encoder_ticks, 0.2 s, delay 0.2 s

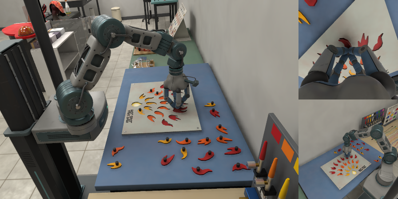R joints 62 -90 31 92 0 57 -158, 515 52 51, 0 0 -100, -100 -10 0, 6, tips 0 -12 158, 12 0 158, 0 13 158, -13 0 157. Torso joints 582. Base. Camera 459 -831 642, -7 84 -53, 100 2 -9
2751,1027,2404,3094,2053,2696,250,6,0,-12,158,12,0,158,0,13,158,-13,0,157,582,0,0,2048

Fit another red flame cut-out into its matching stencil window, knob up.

2752,1026,2423,3105,2052,2667,251,0,0,-4,154,0,0,151,1,0,151,-3,0,152,582,0,0,2048
